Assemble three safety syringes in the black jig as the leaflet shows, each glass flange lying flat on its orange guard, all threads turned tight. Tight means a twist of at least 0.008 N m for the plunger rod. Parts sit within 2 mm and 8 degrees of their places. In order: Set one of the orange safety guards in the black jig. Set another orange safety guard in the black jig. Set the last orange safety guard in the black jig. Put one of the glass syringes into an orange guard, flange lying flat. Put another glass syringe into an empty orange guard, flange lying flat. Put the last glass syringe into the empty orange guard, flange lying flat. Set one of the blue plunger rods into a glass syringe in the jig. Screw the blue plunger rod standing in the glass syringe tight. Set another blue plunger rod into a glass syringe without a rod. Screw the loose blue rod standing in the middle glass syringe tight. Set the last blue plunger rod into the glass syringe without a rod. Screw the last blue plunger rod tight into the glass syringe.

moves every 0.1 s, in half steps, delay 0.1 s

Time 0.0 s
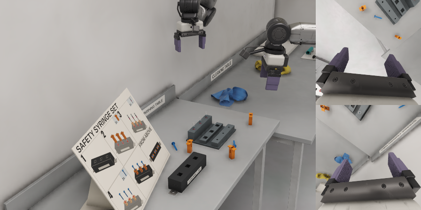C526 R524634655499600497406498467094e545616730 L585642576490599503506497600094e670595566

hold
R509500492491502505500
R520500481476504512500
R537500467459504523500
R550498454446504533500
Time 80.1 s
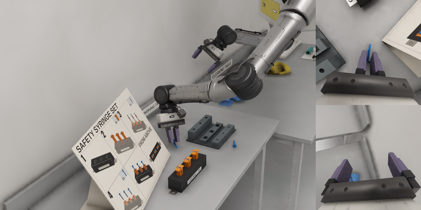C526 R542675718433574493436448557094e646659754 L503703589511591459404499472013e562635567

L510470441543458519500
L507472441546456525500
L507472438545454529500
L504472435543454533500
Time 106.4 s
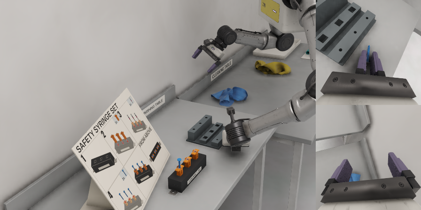C526 R542675718433574493436448557094e646659754 L560707588510564576599500488013e616628529

L453448459467500504500
L436450442443502505500
L428452433431502508500
L429456432426502510500
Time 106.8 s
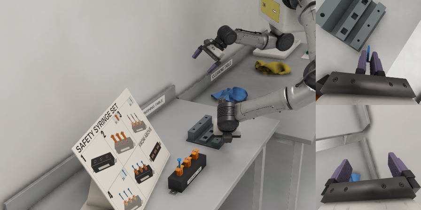C526 R542675718433574493436448557094e646659754 L549696579507585553599500487013e612619524

L428456431425502508500
L424454429423502510500
L424454429425502511500
L425456428425502511500
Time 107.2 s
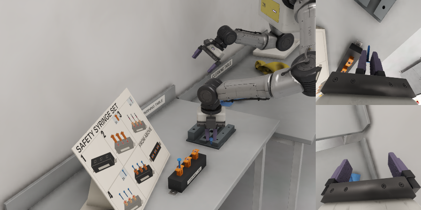C526 R542675718433574493436448557094e646659754 L533686563500600500599500485013e602614524

L425462428426502510500
L426468432432502510500
L440490446450502506500
L458512462472500502500
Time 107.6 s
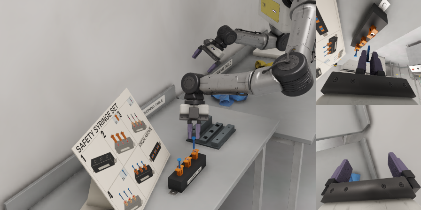C526 R542675718433574493436448557094e646659753 L517678549492587452599500485013e589616529

L479522481487500501500
L493520493
hold
L503506500
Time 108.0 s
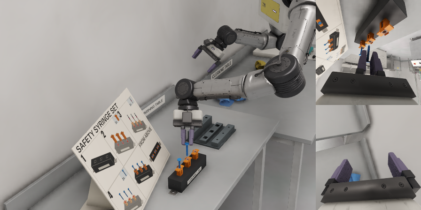C526 R542675718433574493436448557094e646659753 L513681545491582444599500485013e585618533

hold
L500502500
hold
hold
hold
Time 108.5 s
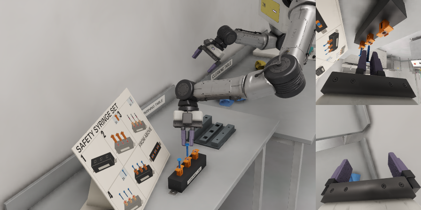C526 R542675718433574493436448557094e646659754 L513682545491582444599500485013e585619533

L500504500
L500510500
L500514500
L500516500
L500516500
